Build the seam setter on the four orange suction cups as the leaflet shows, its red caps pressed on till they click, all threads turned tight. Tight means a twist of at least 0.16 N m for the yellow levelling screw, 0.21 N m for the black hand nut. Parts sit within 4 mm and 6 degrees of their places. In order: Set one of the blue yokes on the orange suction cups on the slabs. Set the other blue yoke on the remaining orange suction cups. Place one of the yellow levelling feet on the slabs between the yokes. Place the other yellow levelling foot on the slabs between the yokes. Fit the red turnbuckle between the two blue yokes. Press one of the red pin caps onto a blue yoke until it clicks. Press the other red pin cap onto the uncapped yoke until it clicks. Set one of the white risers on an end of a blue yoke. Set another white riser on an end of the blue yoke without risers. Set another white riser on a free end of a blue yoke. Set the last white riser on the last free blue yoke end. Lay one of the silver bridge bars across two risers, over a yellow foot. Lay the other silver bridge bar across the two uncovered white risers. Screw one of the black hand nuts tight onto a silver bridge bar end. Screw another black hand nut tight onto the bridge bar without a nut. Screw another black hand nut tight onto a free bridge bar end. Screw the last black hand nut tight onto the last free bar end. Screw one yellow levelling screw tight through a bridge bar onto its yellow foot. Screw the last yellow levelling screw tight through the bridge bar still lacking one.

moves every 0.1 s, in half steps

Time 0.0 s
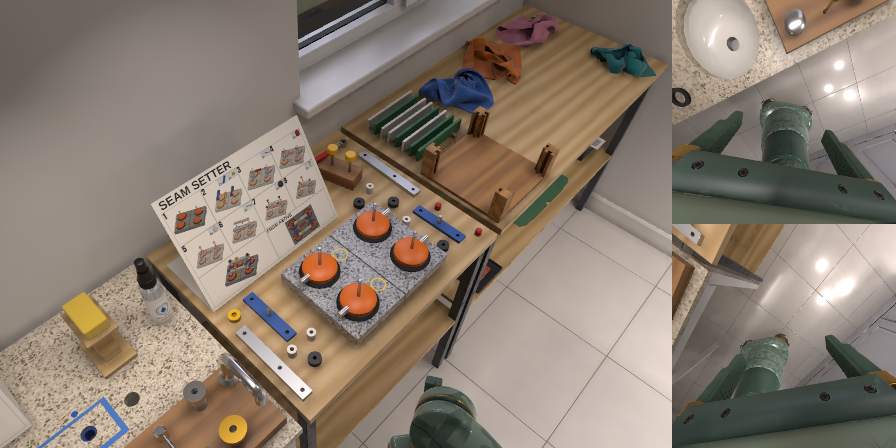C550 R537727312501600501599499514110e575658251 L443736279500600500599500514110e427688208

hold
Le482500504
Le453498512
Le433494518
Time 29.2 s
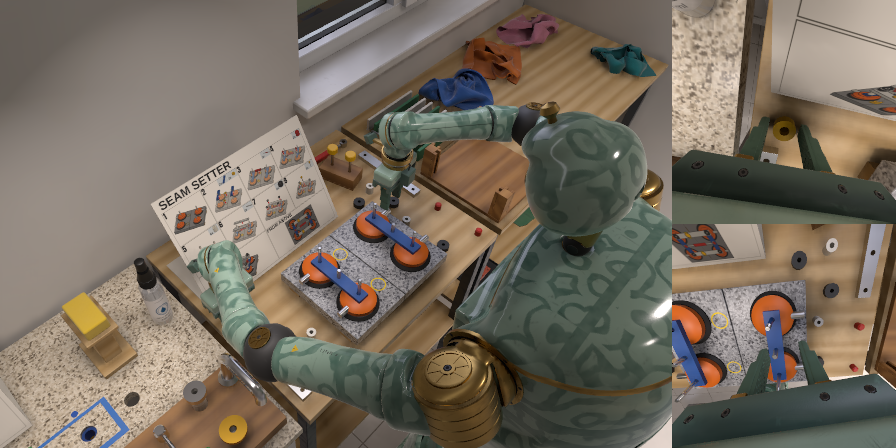C550 R536742472499600500556500583040e609691480 L446782413500600501569500572029e478704351

R481492580502468500500
R481510576502468500500
R482522570502472500500
R488532547502482502500
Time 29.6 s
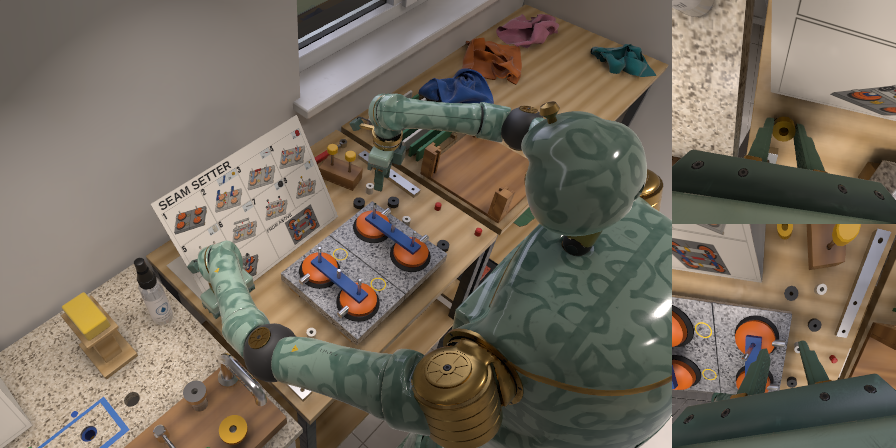C550 R532745488500600500537500593040e604692478 L446782413500600501569500572029e478704351

R496536520502492502500
R501524506
hold
R502500500502500500500
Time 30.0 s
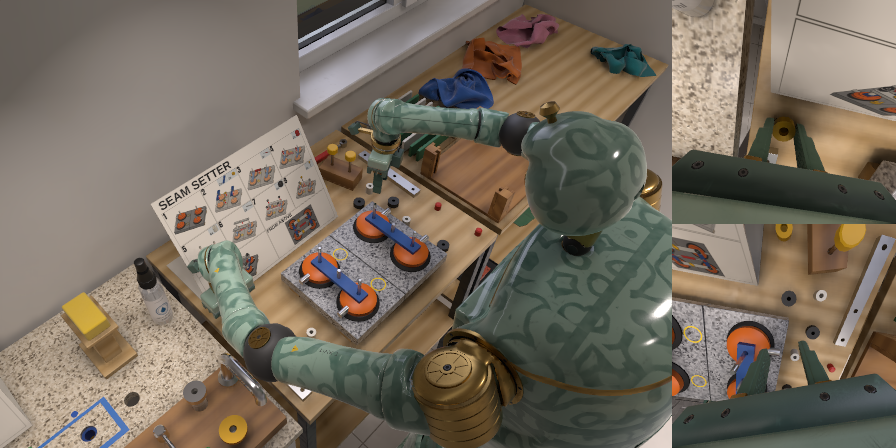C550 R532749490500600501535499594040e604695477 L446782413499600501569500572029e478704351

hold
hold
L502478500
L502452500
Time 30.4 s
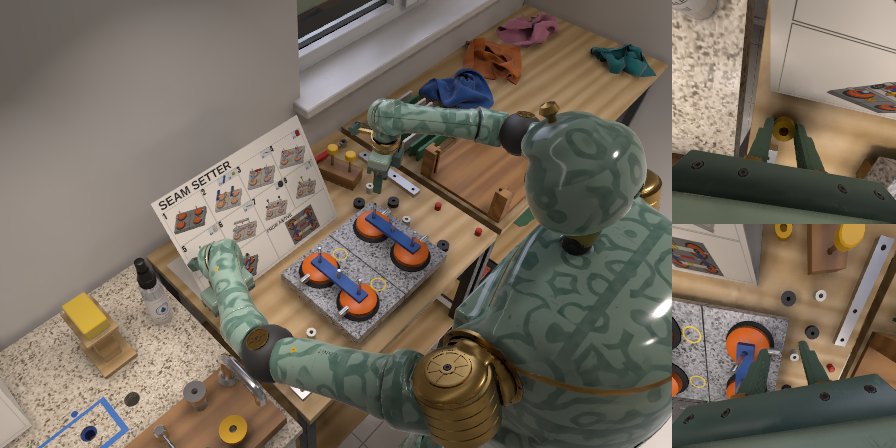C550 R532749490500600501535499594040e604695477 L446778413499600501570500572029e477703350

L510426501500504500500
L526412504500512498500
L551422509500522498500
L572440513500530500500
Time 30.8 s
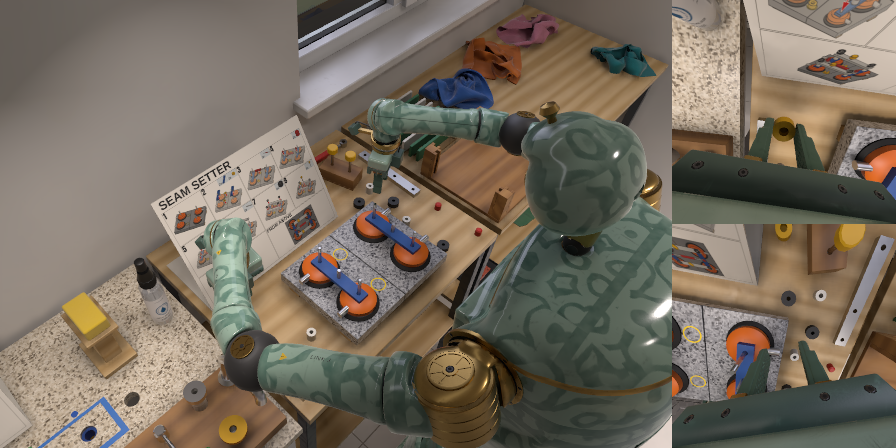C550 R532749490500600501535499594040e604695477 L453762414499600501578500563029e472697344

L582460514498536500500e494482497
L584472516498538498500e499486506
L584478516500538498500
L586478516500538498500
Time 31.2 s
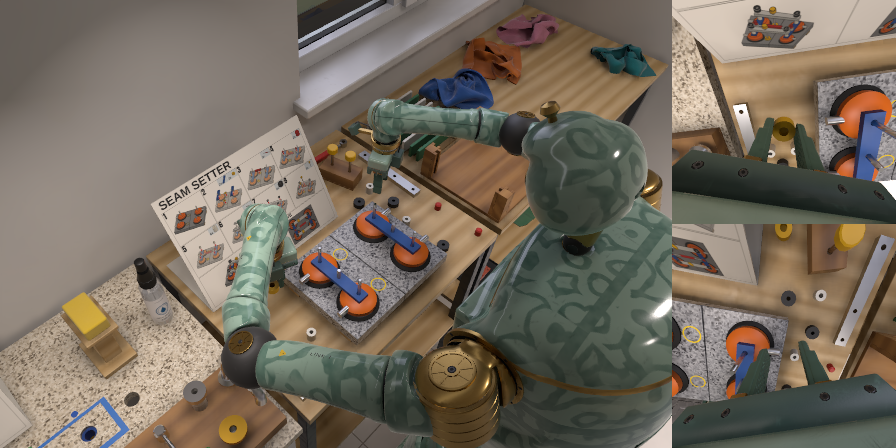C550 R532749490500600501535499594040e604695477 L471756418499600501592500539029e471695344

L584478516500536500500
L584478516500536500500
L582478514498536500500
L582478516498538498500
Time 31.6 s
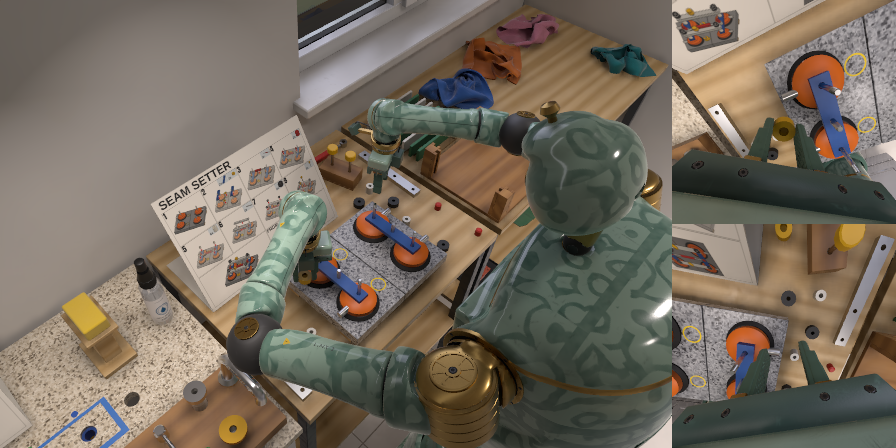C550 R532749490500600501535499594040e604695477 L489751421499600501599501512029e472694349

L582478516500538498500
L584478516500536500500
L584478516500536500500
L582478516500536500500
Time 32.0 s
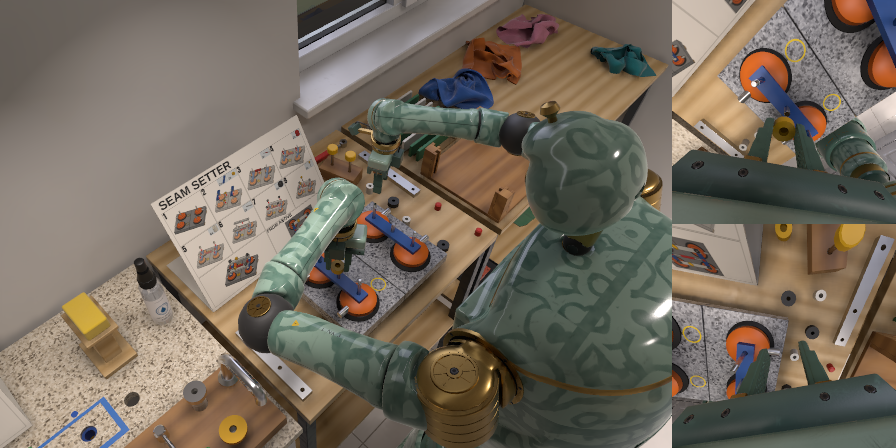C550 R532749490500600501535499594040e604695477 L508747425499600501599501484029e476692357

L582478514500536500500
L582482514500536500500
L580500515500536498500
L572524515500532498500
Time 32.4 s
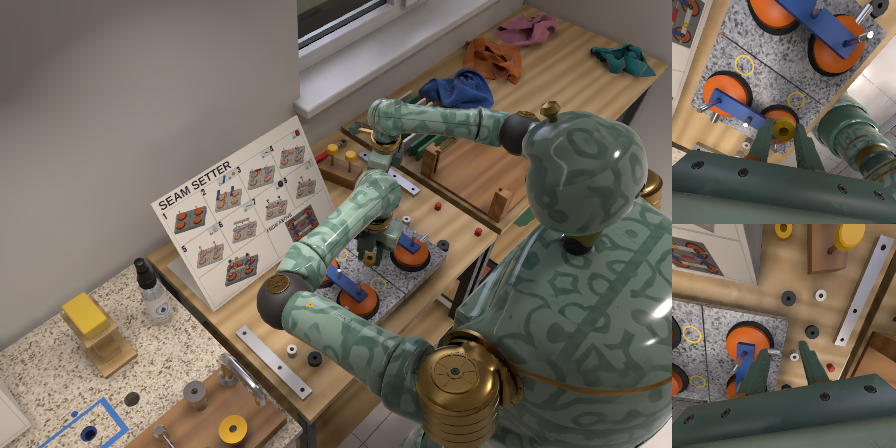C550 R532749490500600501535499594040e604695477 L525745428500600501591501458029e482691367

L547554510500520500500e536548519
L524572504500510500500e528560501
L508564499
L500544498
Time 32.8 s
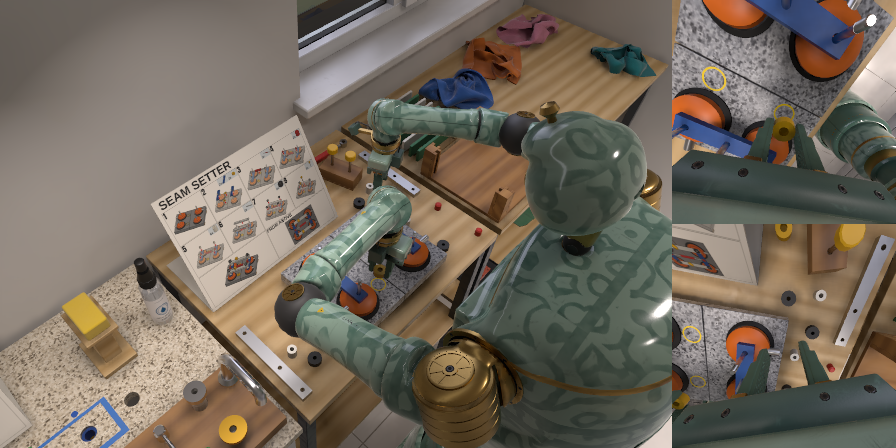C550 R532749490500600501535499594040e604695477 L530759429500600500588500452029e489701369

L500520498
hold
hold
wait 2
L500510500
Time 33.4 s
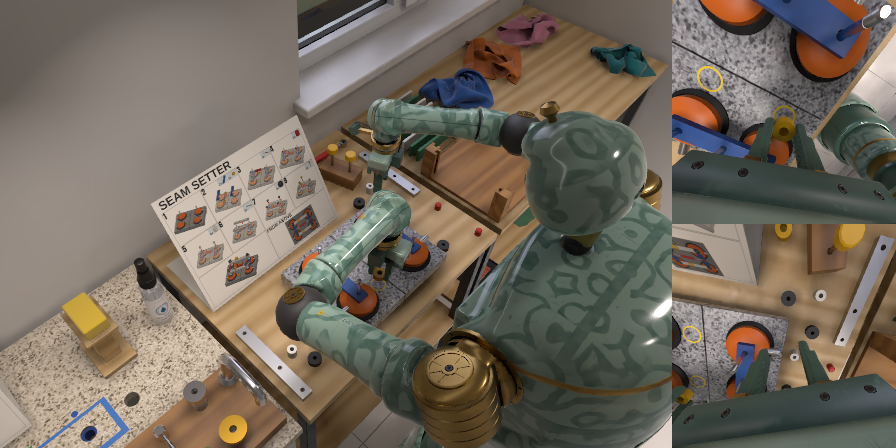C550 R532749490500600501535499594040e604695477 L530760429500600501588500452029e489703368

L500524500
L502532500
L502534500
L502526500
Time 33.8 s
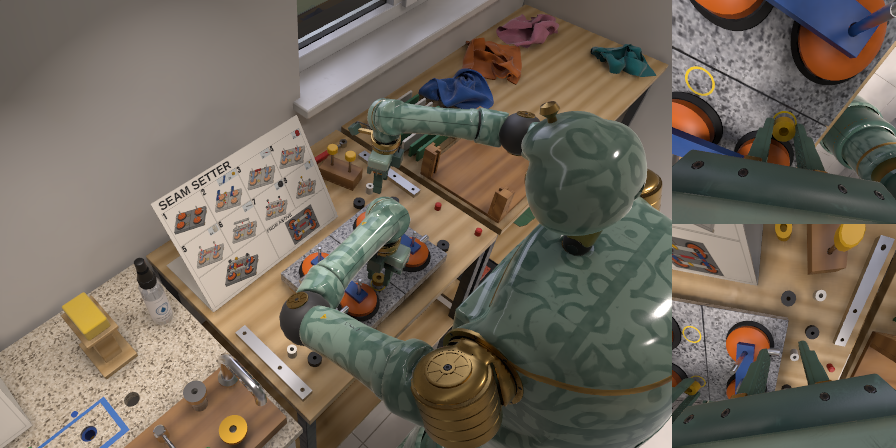C550 R532749490500600501535499594040e604695477 L530767429500600500588500452029e491707368

L502516500502500500511
hold
L500502498
hold
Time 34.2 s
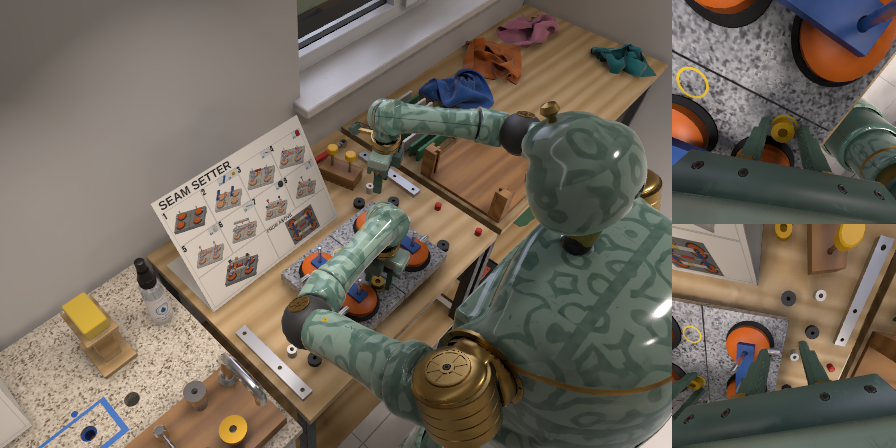C550 R532749490500600501535499594040e604695477 L530769429500600501588501452040e492708367

hold
hold
L500476498
L500452498
L500426500
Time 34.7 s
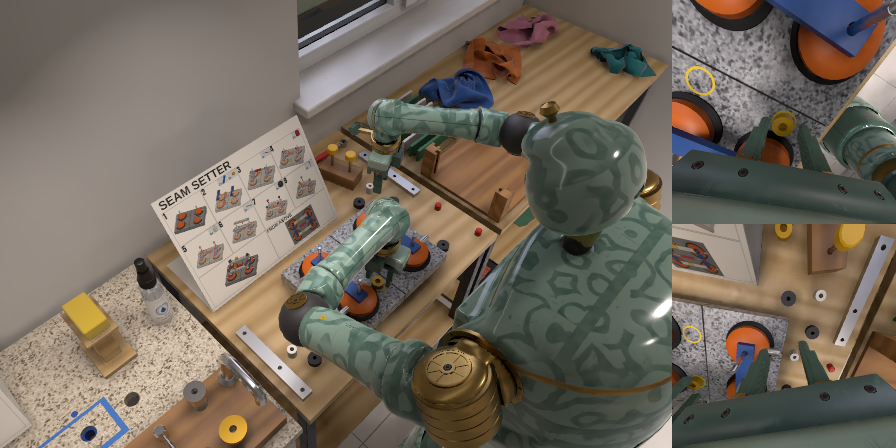C550 R532749490500600501535499594040e604695477 L530764429500600501588501452040e490705368

L500408496
L496406476
L490418453
L483450427e454468456
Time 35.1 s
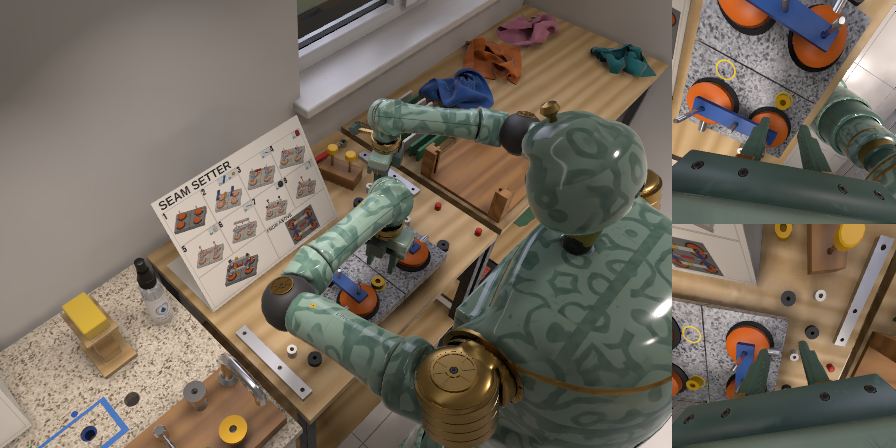C550 R532749490500600501535499594040e604695477 L529745424500600502588501452040e483692367

L479478408e452488436
L476496398e453496424
L476502398e458498420
L479512402e466508419
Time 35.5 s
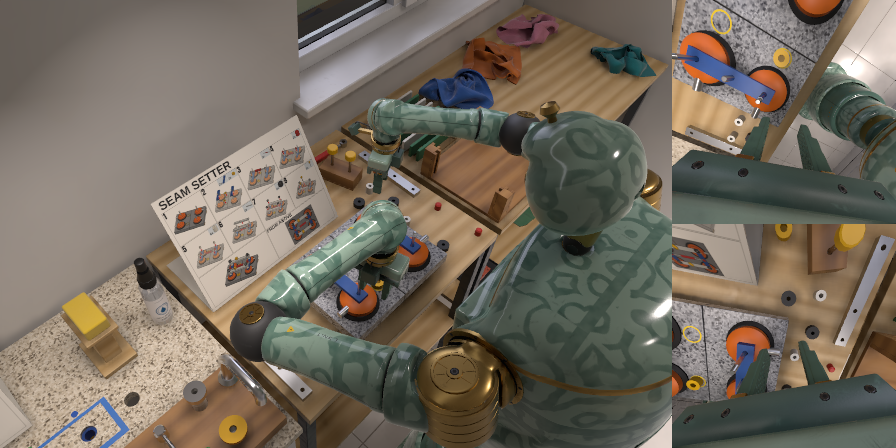C550 R532749490500600501535499594040e604695477 L524743404500600502588501452040e473691351

L480524412e477516422
L487536443e489526443
L495538472
L501524490
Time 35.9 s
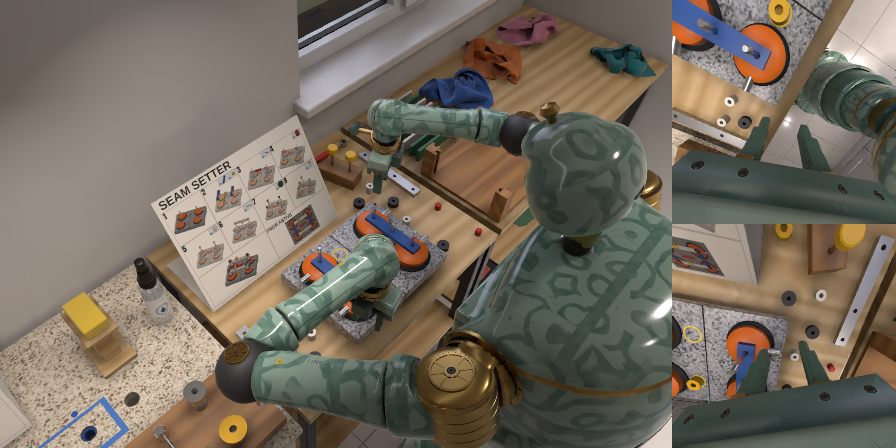C550 R532749490500600501535499594040e604695477 L521749391500600502588501452040e469696338

L500508498
hold
hold
hold
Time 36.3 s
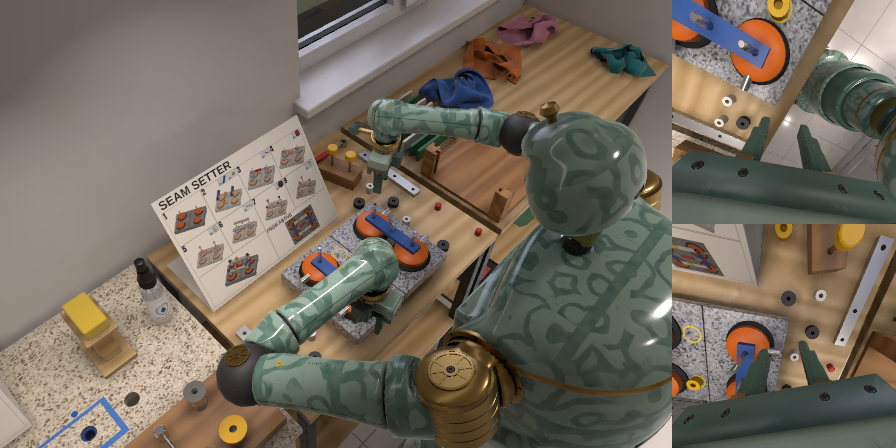C550 R532749490500600501535499594040e604695477 L520750391500600501588501452040e470697338

B501499507
B502496519
B502493532
B503490544
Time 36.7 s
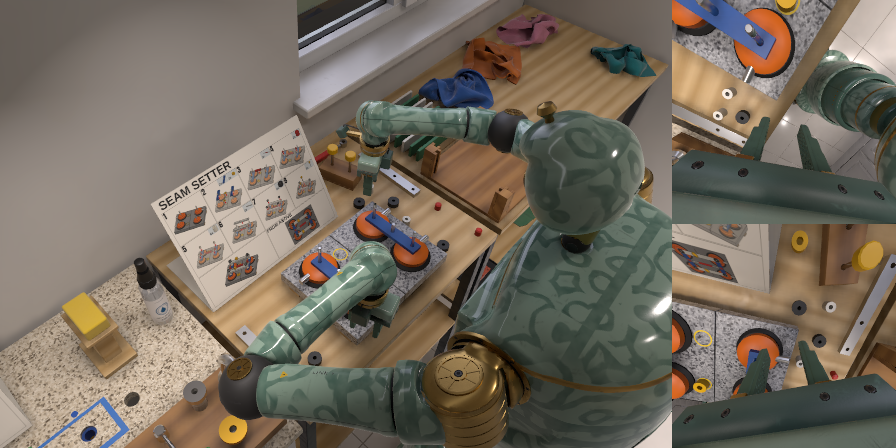C550 R523749487500600501528499596040e598695479 L519750388500600501591501458040e471696333

B505488555
B506486564
B507485570
B507485573
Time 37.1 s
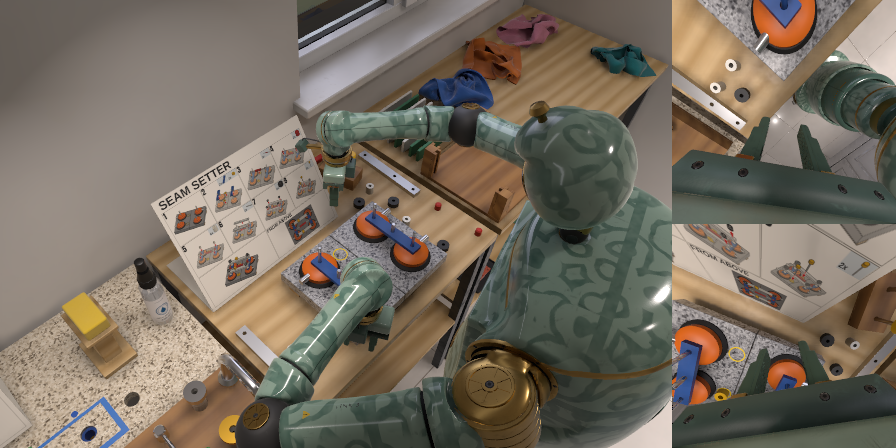C550 R500749477499600501509499600040e576695484 L516750379500600501597501477040e479697316

B507485574
B506484573
B506485569
B506487563
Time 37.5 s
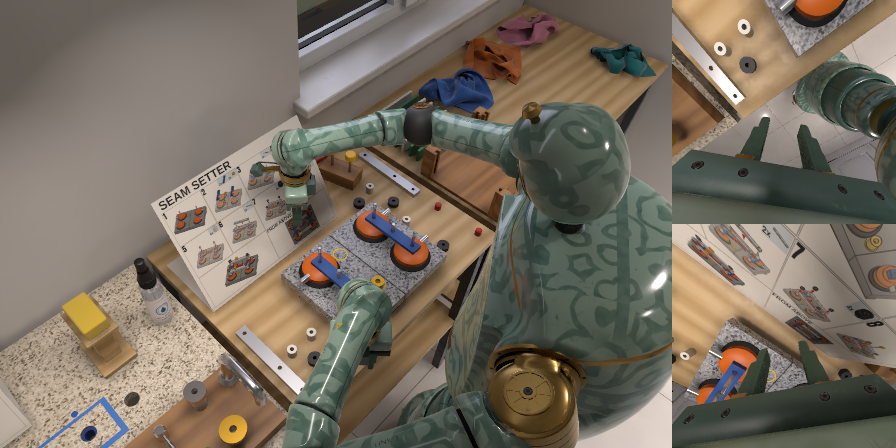C550 R478749461499600501487499599040e550695483 L514750368499600501600501499040e493697299

B505489553
R500500498 B504491543
B503493531
B501496518
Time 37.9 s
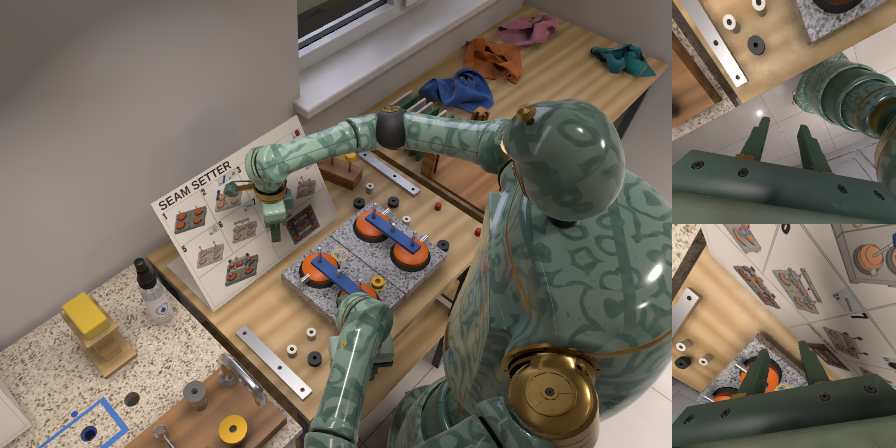C550 R467749450499600501475499597040e534695480 L514750362499600501599501511040e502697290

hold
hold
hold
hold
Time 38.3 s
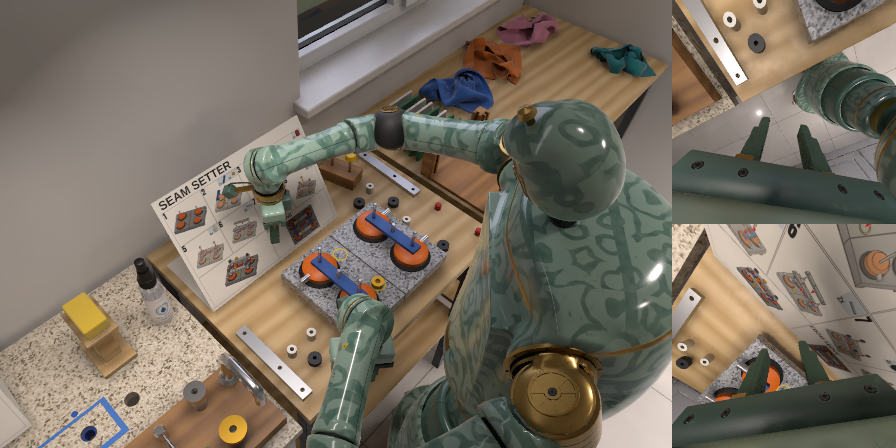C550 R467749449499600501475499597040e533695480 L515750362499600501599501511040e503697289

R500476500
R504448502
R513424509
R528416521500498500500
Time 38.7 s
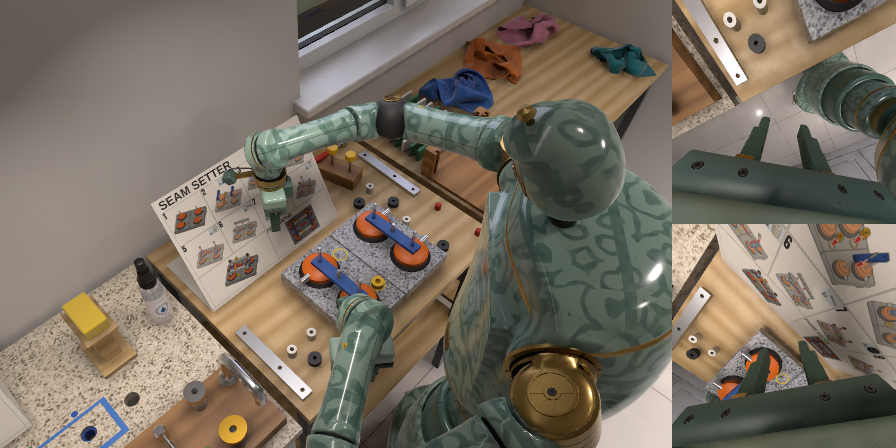C550 R469737451498600501475499597040e533690483 L514750362499600501599501511040e503696290

R550434540
R571460556498496500500
R583480567498496500500
R583490571498494500500
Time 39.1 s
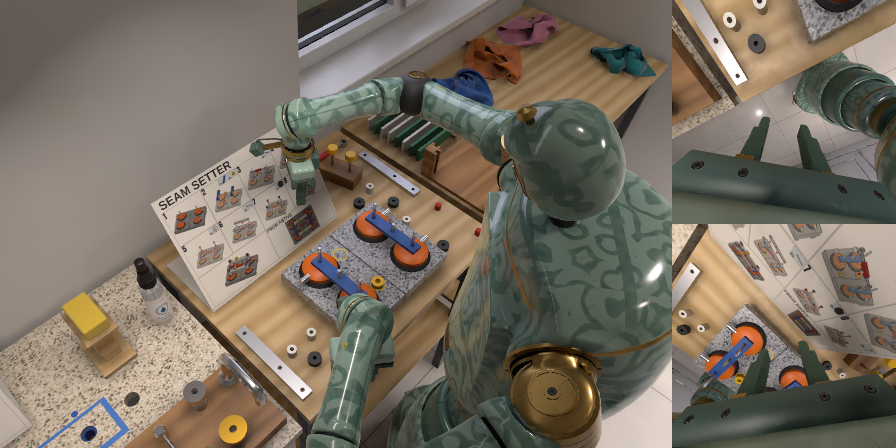C550 R484729463497600500472499596040e546684496 L515750362499600501599501511040e503697289

R573494576498490500500
R564494584498486502500
R549494594496480504500
R533494599495476507500
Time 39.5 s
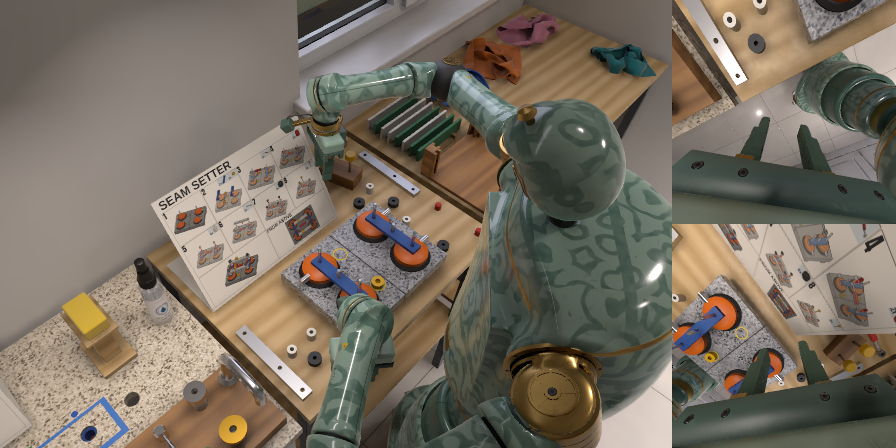C550 R496728482494600498460500592040e565683507 L515750362499600501599501511040e503697289

R516494603493472507500
R503494602493468509500
R493496601495466511500
R491504597497468512500
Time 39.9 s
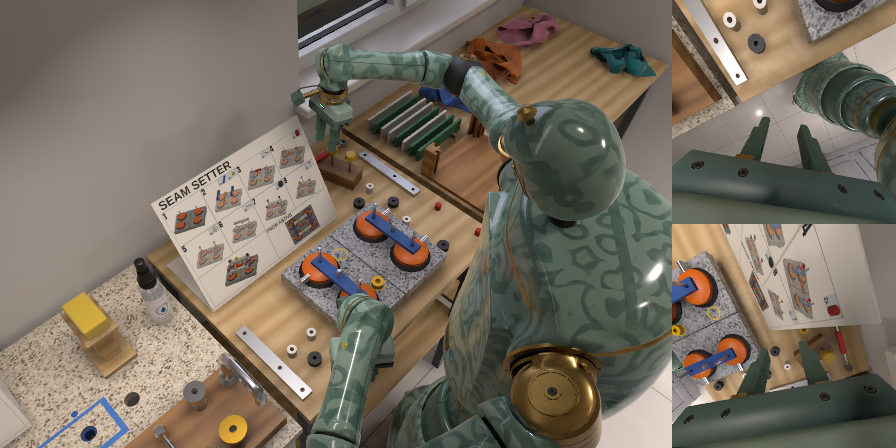C550 R497727505489599490439501579040e574682510 L515750362499600501599501511040e503697289

R490528583497472510500
R492554565497478508500
R496574539499486506500
R497584514
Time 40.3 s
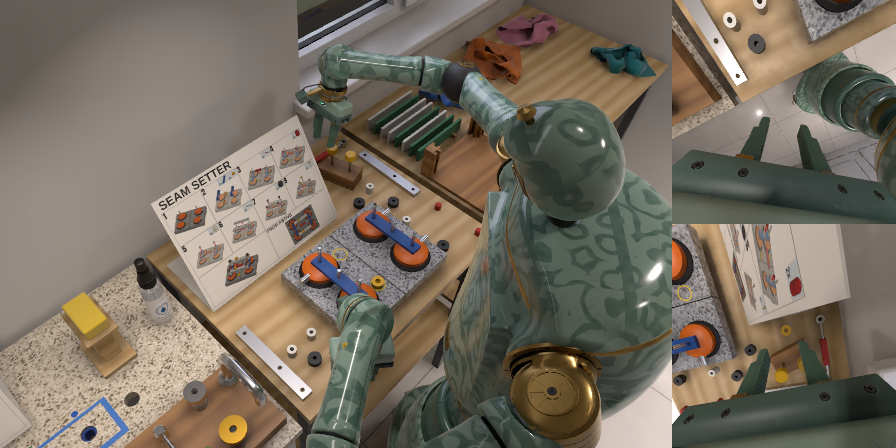C550 R496740516486598486429500570040e574686510 L515750362499600501599501511040e503697289

R500588502
R500588498
R500588500
R502584500
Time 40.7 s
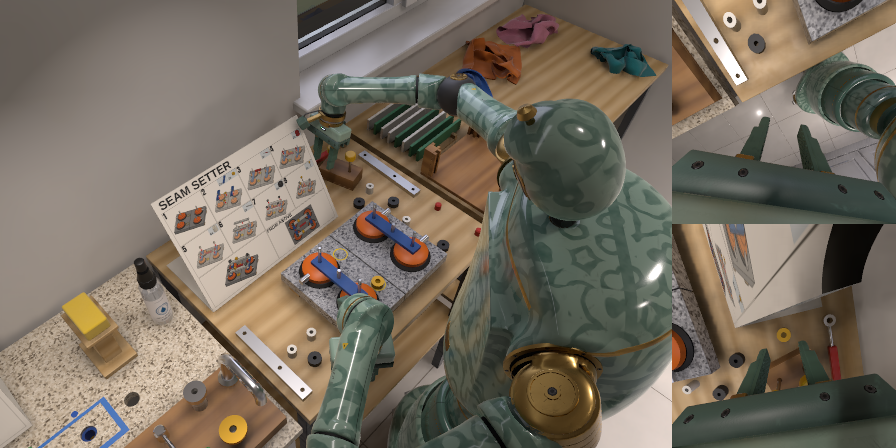C550 R496759517486598486429500570040e573693507 L515750362499600501599501511040e503696289

R502568500
R502548498
R500524498502500502500
hold
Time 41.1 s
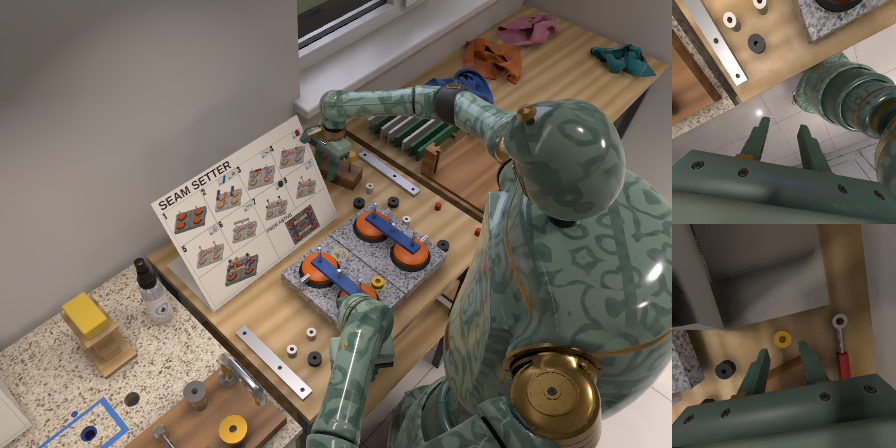C550 R495768516485598487429499570040e572698505 L515750362499600501599501511040e503696290

hold
hold
hold
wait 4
R497514494
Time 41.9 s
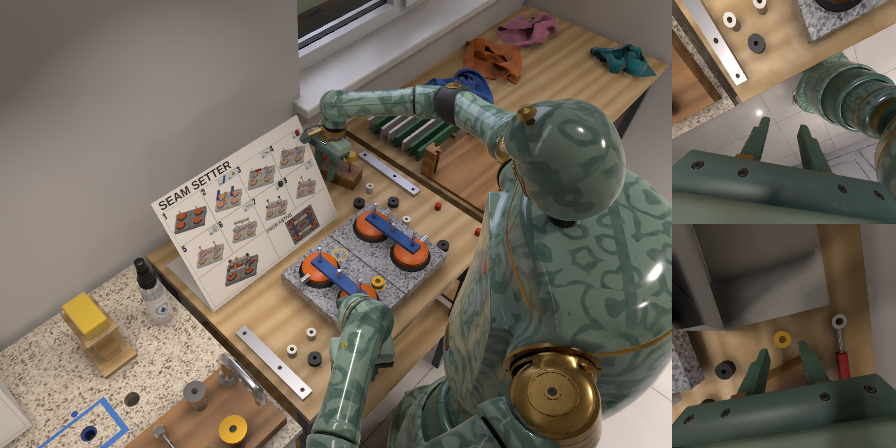C550 R495768516485598487429499570040e572698505 L515750362499600501599501511040e503697290

R495532488
R495548490
R497552494
R500540498
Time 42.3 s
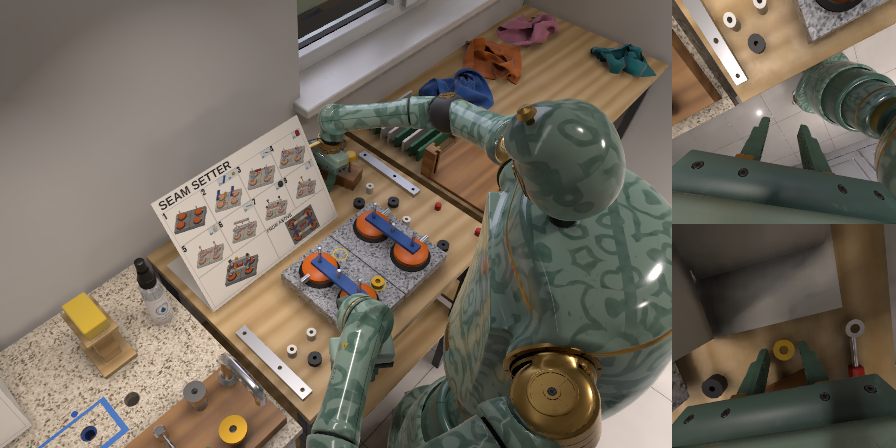C550 R494779515486598487429499570040e569702503 L515750362499600501599501511040e503697290

R502522500
R502510500
hold
hold
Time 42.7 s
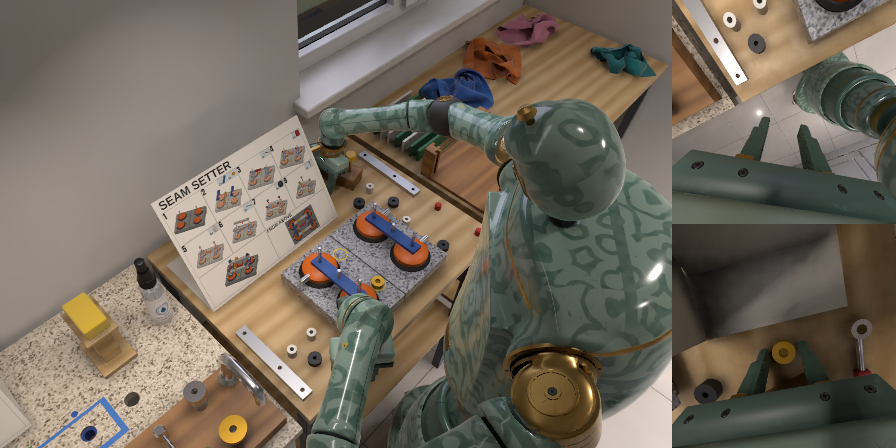C550 R495781515485598487429499570040e568704502 L515750362499600501599501511040e503696290

R500498500500500498485
hold
R500498498500500500500
hold
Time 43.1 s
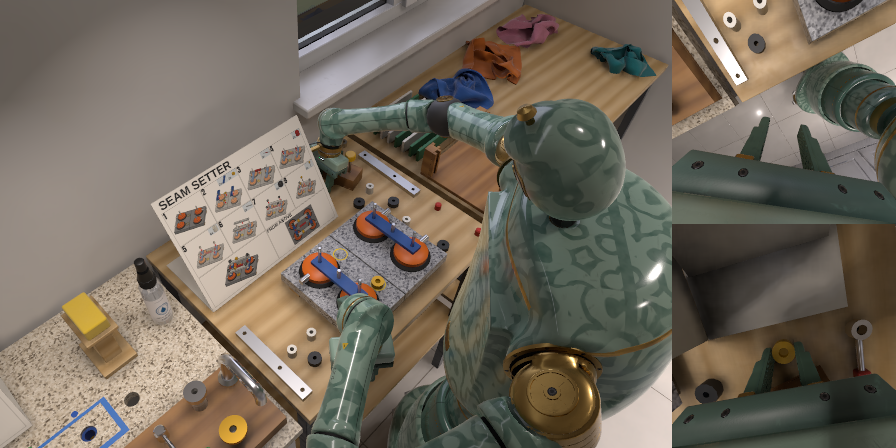C550 R494781514486598487429499570029e568704501 L515750362499600501599501511040e503697290

hold
R502498500500500500496
hold
R500500500
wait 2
